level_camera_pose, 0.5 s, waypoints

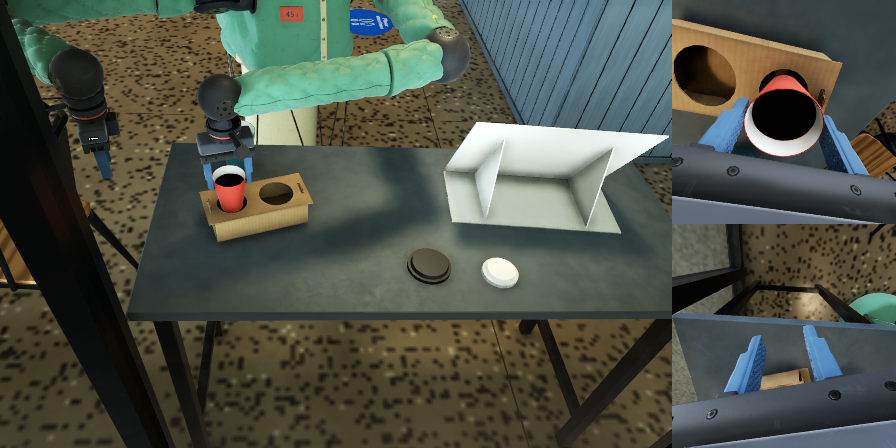R -430 733 855, 0 100 0, -33 0 94, 41. L -185 786 887, 0 100 0, -94 0 -34, 73. Base. Camera 1765, 5 72 70, 100 -6 0
R392683464500600500467500594041 L454697472500600500406500466073 B500500500

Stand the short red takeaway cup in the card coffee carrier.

R393683464500600500467500594041 L454709472500600499406500466068 B500499500
